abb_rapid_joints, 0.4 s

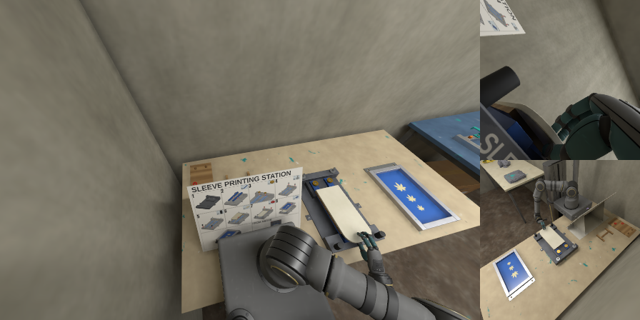R joints 136 74 14 94 65 96 -165, 74 -353 62, 87 -27 -41, 40 -8 91, 14, tips 13 26 104, 18 52 104, 4 53 105. Torso joints 589. Base. Camera 13 141 737, 63 -14 -77, -22 -98 0
MoveAbsJ [135.7,73.8,14.0,94.4,65.0,96.0,-165.5], vmax, fine, tool0;
g_MoveTo 14.1;
Set_thumb [13.2,25.9,104.4];
Set_index [17.9,52.3,104.4];
Set_middle [3.7,53.0,105.3];
Set_torso [589.2];
Set_base [0.0,0.0,0.0];

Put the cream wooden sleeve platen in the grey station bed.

MoveAbsJ [136.8,73.6,12.6,93.4,63.8,97.8,-164.9], vmax, fine, tool0;
g_MoveTo 28.6;
Set_thumb [12.1,18.5,104.5];
Set_index [17.8,57.9,105.3];
Set_middle [3.7,59.1,105.2];
